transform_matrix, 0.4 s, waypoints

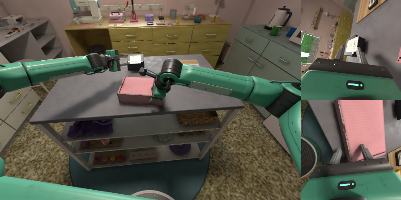R 576 51 875, 35 34 -87, 93 0 37, 62. L 806 237 934, 82 -50 -29, -39 -11 -91, 38. Base. Head 7 46. Camera 116 5 1301, 70 9 -71, 12 -99 0
right matrix: -0.126 0.929 0.348 0.576 0.941 0.000 0.339 0.051 0.315 0.370 -0.874 0.875; gripper: 0.062
left matrix: -0.421 -0.393 0.817 0.806 -0.862 -0.108 -0.496 0.237 0.283 -0.913 -0.293 0.934; gripper: 0.038
base: 0.000 0.000 0.000
head: 0.123 0.799

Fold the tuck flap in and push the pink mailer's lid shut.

right matrix: -0.123 0.931 0.343 0.575 0.941 0.000 0.339 0.051 0.316 0.364 -0.876 0.872
left matrix: -0.438 -0.388 0.811 0.811 -0.862 -0.075 -0.501 0.237 0.255 -0.919 -0.301 0.932
